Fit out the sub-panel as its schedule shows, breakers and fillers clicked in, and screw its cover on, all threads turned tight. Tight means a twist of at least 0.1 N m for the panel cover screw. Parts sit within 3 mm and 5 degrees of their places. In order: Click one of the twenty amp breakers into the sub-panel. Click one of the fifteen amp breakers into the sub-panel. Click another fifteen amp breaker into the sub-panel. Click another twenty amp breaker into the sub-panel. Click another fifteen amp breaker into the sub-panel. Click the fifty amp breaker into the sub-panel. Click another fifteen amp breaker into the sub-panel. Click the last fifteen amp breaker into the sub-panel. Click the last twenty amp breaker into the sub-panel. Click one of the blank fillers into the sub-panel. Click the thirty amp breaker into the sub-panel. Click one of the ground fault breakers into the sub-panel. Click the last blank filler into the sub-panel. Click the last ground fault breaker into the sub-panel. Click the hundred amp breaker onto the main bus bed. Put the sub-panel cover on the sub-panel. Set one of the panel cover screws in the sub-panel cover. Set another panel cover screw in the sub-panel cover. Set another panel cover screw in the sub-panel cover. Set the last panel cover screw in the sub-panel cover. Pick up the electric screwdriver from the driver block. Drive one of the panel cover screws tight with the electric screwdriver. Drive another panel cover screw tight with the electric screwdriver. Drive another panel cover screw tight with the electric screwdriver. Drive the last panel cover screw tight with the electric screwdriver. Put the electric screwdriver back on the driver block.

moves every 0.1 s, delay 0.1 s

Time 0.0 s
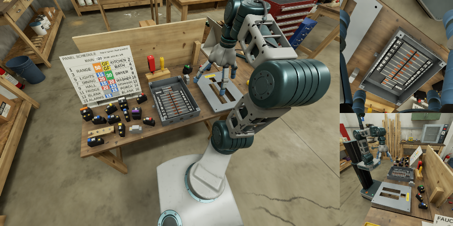C555 R552599371500600500401500485160t500407658i593500658m500593658r407500658e557543299 E491555

hold
B504500506
B514500520
B526501538
R498501503 B535502553
B540502560
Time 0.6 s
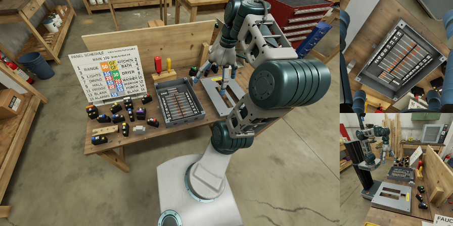C555 R552599371500600500401500485160t500407658i593500658m500593658r407500658e558543297 E491555

R499500500 B540502557
B535502548
B525501534
B511500515
R502499498
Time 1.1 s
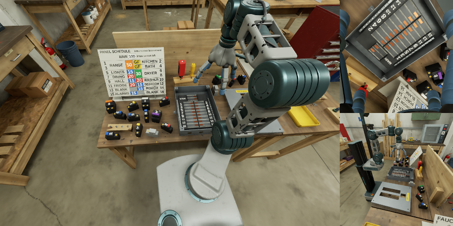C555 R552599371500600500401500484160t500407658i593500658m500593658r407500658e557543299 E491555

hold
hold
hold
hold
R490508504501503500500t500503500i497500500m500497500r503500500
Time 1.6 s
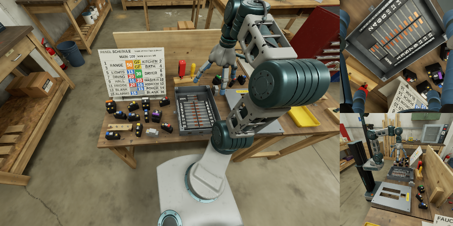C555 R552599371500600500401500485160t500407658i593500658m500593658r407500658e557543299 E491555

R477518509503506500500t500512500i488500500m500488500r512500500
R464527513504509500500t500512500
R458531515505511501500t500511499i489500499m500489499r511500499
R455534516506512501500t500511499i490500499m500490499r510500499
R454535517506512500500t500512500i489500500m500489500r511500500
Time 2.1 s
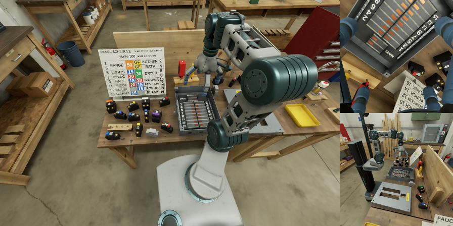C555 R537611377500600506400500499139t500421657i580500658m500580658r420500658e553543302 E491555

R453535517506512500500t500513500i488500500m500488500r512500500
R453536517506512500500t500513500i488500500m500488500r512500500
R453536517506512499500t500512500i488500500m500488500r512500500
R453535518507512499500t500512500i488500500m500488500r512500500
R453535518507512499500t500512500i488500500m500488500r512500500
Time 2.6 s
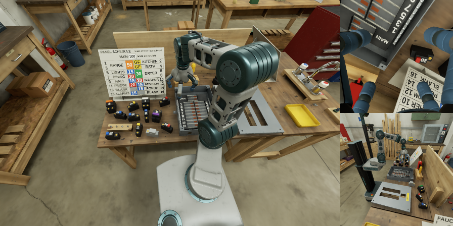C555 R512629386504599515402501521101t500442657i562500657m500562658r438500657e541543313 E491555

R454536517506512499500t500512500i488500500m500488500r512500500
R458536516505511499500t500512500i488500500m500488500r512500500
R465536513505509499500t500512500i488500500m500488500r512500500
R479532508504506499500t500505500i488500500m500488500r512500500
R490527504t500504500i495500500m500495500r505500500
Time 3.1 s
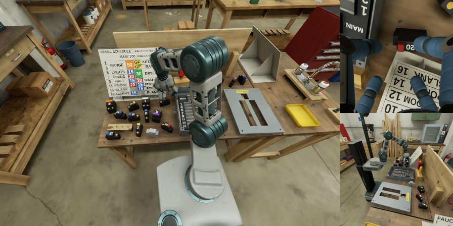C555 R492648394510597523408501539065t500461657i545500658m500545658r455500658e521547328 E491555

R497516502t500502500i495500500m500495500r505500500
Rt500504499i494500498m500494498r506500498
Rt500514495i478500492m500478492r522500492
Rt500505499i493500498m500493498r507500498
Rt500510497i484500495m500484495r516500495
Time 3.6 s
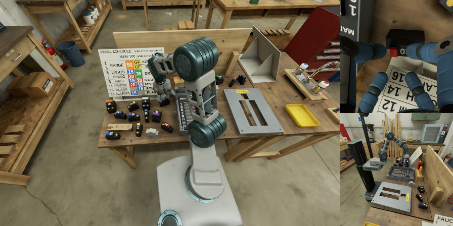C555 R490654395511597524408500540038t500471655i528500654m500528654r472500654e516549331 E491555

Rt500492503i510500504m500510504r490500504
R500502500
R500513499
R500523499
R500527499
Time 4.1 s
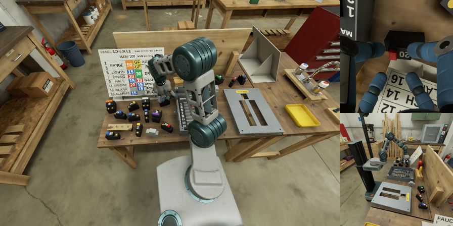C555 R490657395511597524408500540052t500464657i535500657m500535657r465500657e515550332 E491555

R500523499
R500513499
R500504500
hold
hold
hold
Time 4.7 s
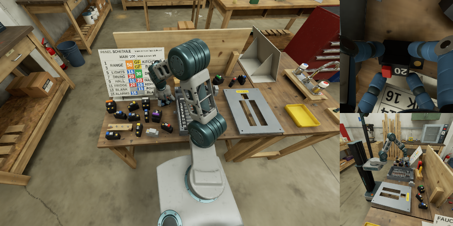C555 R490665395511597524408500540053t500464657i536500657m500536657r464500657e512553336 E491555

Rt500506500i495500500m500495500r505500500
Rt500512500i489500500m500489500r511500500
Ri489500500m500489500r511500500
Rt500505498i492500497m500492497r508500497
Rt500510494i483500492m500484492r517500492
Rt500517490i473500485m500474485r527500485
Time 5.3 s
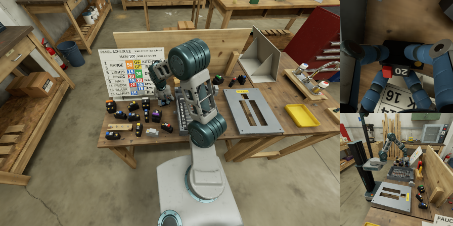C555 R490665395511597524408500540038t500472658i529500658m500529658r471500658e512553336 E491555

Rt500517491i473500485m500474486r527500485
Rt500516492i474500486m500475487r526500486
hold
Rr525500487
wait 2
R500497500
R500485499
